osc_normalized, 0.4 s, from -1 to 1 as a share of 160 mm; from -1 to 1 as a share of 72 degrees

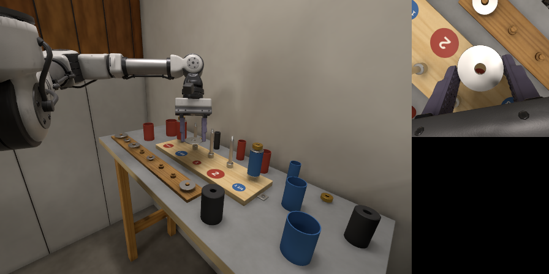R 629 -88 116, -33 -20 -92, -53 85 1, 53. Base. Camera 137 -335 327, 86 36 -35, 40 -92 4

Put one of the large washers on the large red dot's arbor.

[0.219, -0.464, 0.245, 0.002, 0.000, 0.070, 0.14, 0.000, 0.000, 0.000]
